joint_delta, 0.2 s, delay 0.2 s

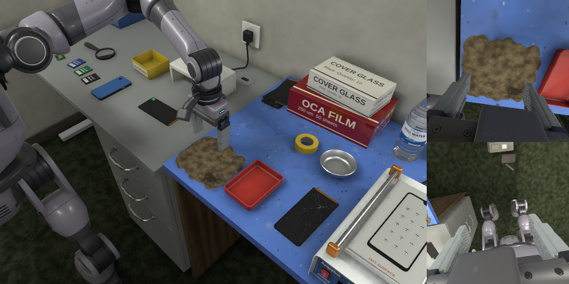R joints 136 1 -105 66 -43 98 -117, 403 11 392, 0 0 -100, 0 -100 0, 94. L joints 17 99 -32 106 94 -72 101, 332 510 82, 1 0 -100, 100 -1 1, 84. Torso joints 317. Camera 798 97 667, -53 48 -70, 70 71 -5

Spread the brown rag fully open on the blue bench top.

R500500500501500500500500 L468434481500421534542500
